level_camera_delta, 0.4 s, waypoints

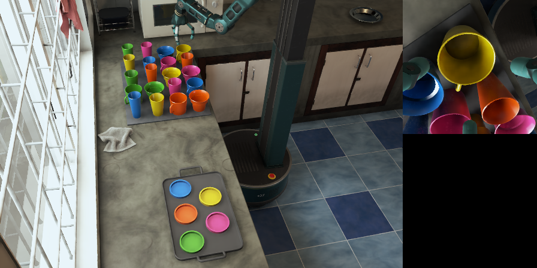R -96 1212 2074, 11 98 -13, 64 -17 -75, 98, tips 0 -57 152, 50 29 152, -50 29 152. Base. Camera 1375, 1 69 72, 100 -1 0

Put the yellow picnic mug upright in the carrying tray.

R508529503500501500501t500499500i500500500m500500500 B500500500
